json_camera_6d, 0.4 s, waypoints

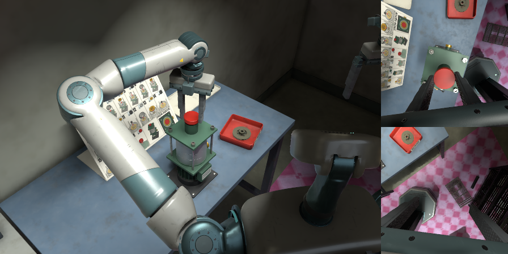R 548 -108 1080, 0 72 70, 99 -10 10, 128. L 4 -35 1149, 0 72 70, 95 22 -22, 52. Base. Camera 1088, 0 -72 -69
{"right": {"position": [0.548, -0.108, 1.080], "rotation": [-0.141, -0.689, 0.711, 0.990, -0.098, 0.102], "gripper": 0.128}, "left": {"position": [0.004, -0.035, 1.149], "rotation": [0.313, -0.661, 0.682, 0.950, 0.219, -0.223], "gripper": 0.052}, "base": [0.000, 0.000, 0.000]}

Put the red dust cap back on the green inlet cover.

{"right": {"position": [0.548, -0.108, 1.080], "rotation": [-0.141, -0.685, 0.715, 0.990, -0.097, 0.102], "gripper": 0.128}, "left": {"position": [0.002, -0.029, 1.159], "rotation": [0.302, -0.664, 0.684, 0.953, 0.212, -0.215], "gripper": 0.042}, "base": [0.000, 0.000, 0.001]}
